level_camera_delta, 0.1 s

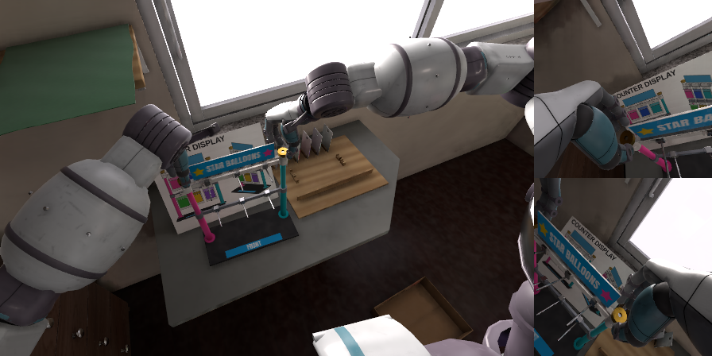R 18 517 537, 0 100 0, -60 0 80, 35, tips 21 31 153, 33 86 155, 9 85 154. L -248 513 443, 0 100 0, 60 0 -80, 33, tips 22 -32 153, 33 -85 154, 9 -85 154. Base. Camera 865, -4 77 64, 100 5 0

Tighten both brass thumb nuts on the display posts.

R499507499500502500501t500499500i501500500m500500500 L499504500499489499502t500501501i500499500m500499500 B500500500
